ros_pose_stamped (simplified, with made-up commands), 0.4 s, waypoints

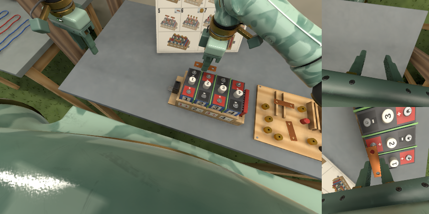R 460 -31 144, 0 -1 -100, -100 1 0, 21. L 373 368 174, 0 0 -100, 13 99 0, 42. Base. Head 19 68. Camera 119 19 497, 36 12 -92, 32 -95 0
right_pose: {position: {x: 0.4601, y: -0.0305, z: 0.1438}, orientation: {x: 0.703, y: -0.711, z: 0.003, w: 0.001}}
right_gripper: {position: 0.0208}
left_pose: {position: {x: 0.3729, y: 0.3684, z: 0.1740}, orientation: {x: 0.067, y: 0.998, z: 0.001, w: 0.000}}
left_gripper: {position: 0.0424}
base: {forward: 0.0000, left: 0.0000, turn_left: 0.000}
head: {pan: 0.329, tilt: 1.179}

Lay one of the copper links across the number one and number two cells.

right_pose: {position: {x: 0.4602, y: -0.0302, z: 0.1350}, orientation: {x: 0.704, y: -0.710, z: 0.003, w: -0.001}}
right_gripper: {position: 0.0000}
left_pose: {position: {x: 0.3727, y: 0.3682, z: 0.1742}, orientation: {x: 0.067, y: 0.998, z: 0.001, w: 0.000}}
